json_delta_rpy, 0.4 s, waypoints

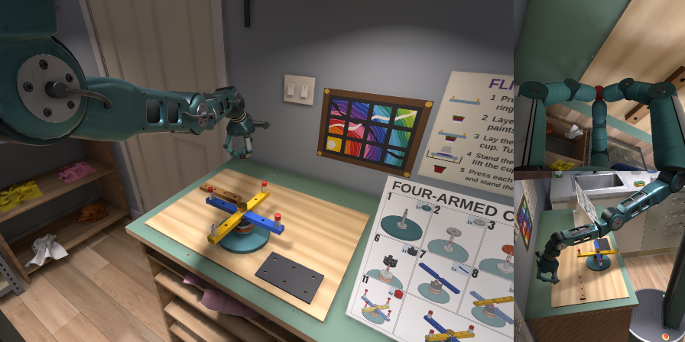R 597 392 95, 0 0 -100, -91 -41 0, 9, tips 0 -13 137, 11 6 137, -11 6 137. Base. Camera 115 -361 547, 51 70 -50, 80 -59 -1

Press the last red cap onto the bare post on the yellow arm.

{"arm": {"position": {"x": 0.0, "y": 0.1, "z": 98.8}, "grip": 0.00, "thumb": {"thumb_x": 0.0, "thumb_y": 10.0, "thumb_z": -7.0}, "index": {"index_x": -12.0, "index_y": -8.0, "index_z": -10.0}, "middle": {"middle_x": 13.0, "middle_y": -8.0, "middle_z": -10.0}}}
